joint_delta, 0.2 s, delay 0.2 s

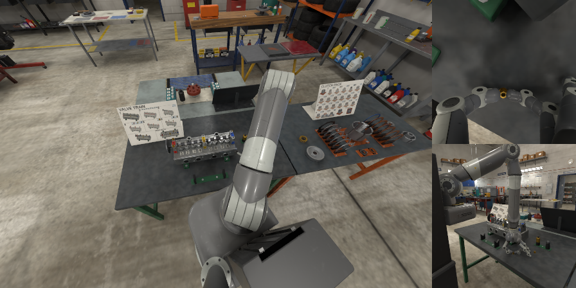R joints 45 55 0 126 15 -3 9, 323 -263 3, 1 -1 -100, 37 -93 2, 9, tips 0 -19 157, 30 117 163, 0 14 160, -30 117 163. Torso joints 901. Base. Head -26 55. Camera 5 124 960, 52 -25 -82, -44 -90 0

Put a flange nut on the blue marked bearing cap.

R496478497510495523495491t500503499i500490507m500496498r500490507 B500500500 E501500
